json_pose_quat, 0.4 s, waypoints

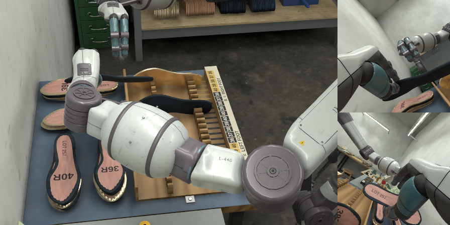R 700 -107 206, 0 69 -73, -3 73 69, 65, tips 21 15 154, 30 99 155, 6 100 155. L 787 -23 205, 4 -71 -71, -2 71 -71, 3, tips 21 -44 153, 31 -66 155, 6 -68 154. Base. Camera 712 1063 993, -10 -75 -66, -99 12 1
{"right": {"position": [0.700, -0.107, 0.206], "rotation": [0.006, -0.014, 0.929, 0.369], "gripper": 0.065, "thumb": [0.021, 0.015, 0.154], "index": [0.030, 0.099, 0.155], "middle": [0.006, 0.100, 0.155]}, "left": {"position": [0.787, -0.023, 0.205], "rotation": [0.014, -0.016, 0.924, -0.383], "gripper": 0.003, "thumb": [0.021, -0.044, 0.153], "index": [0.031, -0.066, 0.155], "middle": [0.006, -0.068, 0.154]}, "base": [0.000, 0.000, 0.000]}

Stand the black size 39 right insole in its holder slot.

{"right": {"position": [0.740, -0.203, 0.174], "rotation": [0.000, -0.003, 0.985, 0.172], "gripper": 0.067, "thumb": [0.021, 0.014, 0.154], "index": [0.030, 0.101, 0.155], "middle": [0.006, 0.101, 0.155]}, "left": {"position": [0.678, -0.029, 0.195], "rotation": [0.052, -0.007, 0.983, -0.176], "gripper": 0.000, "thumb": [0.023, -0.060, 0.148], "index": [0.029, -0.055, 0.151], "middle": [0.007, -0.064, 0.152]}}
